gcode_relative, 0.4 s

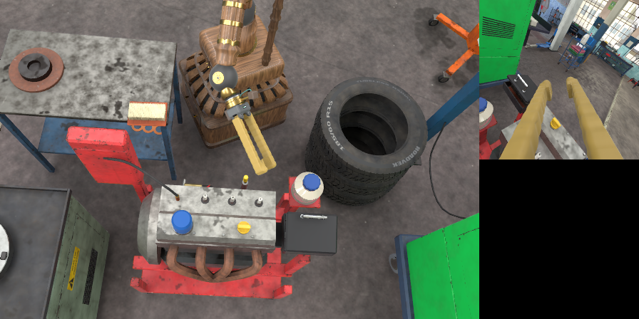R 329 850 416, -8 94 -33, 77 27 57, 36. Camera 698 1239 1678, -22 -32 -92, -91 40 8

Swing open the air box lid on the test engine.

G91 G1 X-54.8 Y55.5 Z-79.6 A-9.3 B-6.0 C15.5 S28.1
